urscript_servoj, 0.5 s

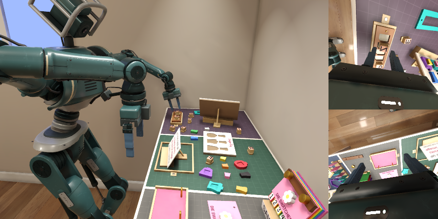R joints -28 115 31 117 -71 81 -142, 376 -339 1051, 0 0 -100, 0 100 0, 110. L joints 89 81 -110 99 -100 54 111, 447 464 873, 28 1 -96, 96 -1 28, 38. Torso joints 413. Base. Camera 523 -904 1364, -10 93 -34, 99 11 0
servoj([-0.4930, 1.9986, 0.5374, 2.0479, -1.2338, 1.4053, -2.4779]) # right
rq_move(0) # right
servoj([1.5596, 1.4132, -1.9284, 1.7236, -1.7489, 0.9439, 1.9441]) # left
rq_move(168) # left
set_torso([0.413])
set_base([0.000, 0.000, 0.0000])

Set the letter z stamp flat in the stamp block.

servoj([-0.4954, 2.0018, 0.5385, 2.0465, -1.2326, 1.4038, -2.4776]) # right
servoj([1.5049, 1.3667, -1.9411, 1.6514, -1.7244, 0.8670, 1.9310]) # left
rq_move(226) # left
set_base([0.000, 0.000, -0.0001])
